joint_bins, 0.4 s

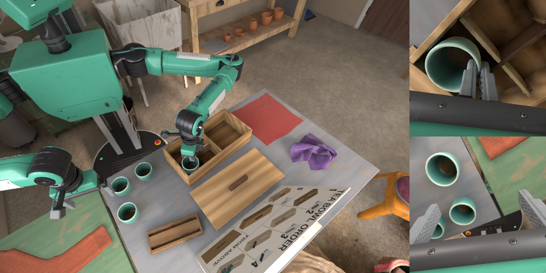R joints 95 17 -84 92 -85 97 -104, 569 5 172, 0 0 -100, 0 -100 0, 110. L joints 72 71 -70 120 87 -93 -73, 482 356 82, 2 -3 -100, -85 52 -3, 5. Torso joints 498. Base. Camera 918 275 800, -58 18 -80, 33 94 -3

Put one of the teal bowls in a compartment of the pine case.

128 128 128 128 128 128 128 255 120 128 124 127 120 137 127 0 128 128 128 128
